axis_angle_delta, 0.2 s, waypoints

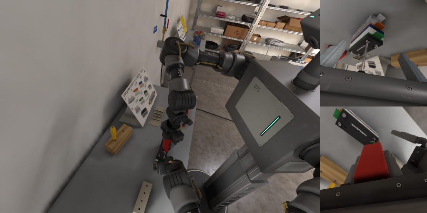R 426 -28 245, 0 -1 -100, -55 84 -1, 42. L 436 29 147, 8 -58 -81, 99 13 0, 110. Base. Camera 558 360 862, -11 -72 -68, -99 5 11

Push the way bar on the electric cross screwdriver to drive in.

right position: 0.1 0.0 -0.8; rotation: 0.93 0.10 -0.36 0.4; gripper: 3.2
left position: 0.1 0.0 -0.1; rotation: -0.10 1.00 -0.02 0.1
base: 0.0 0.0 0.0
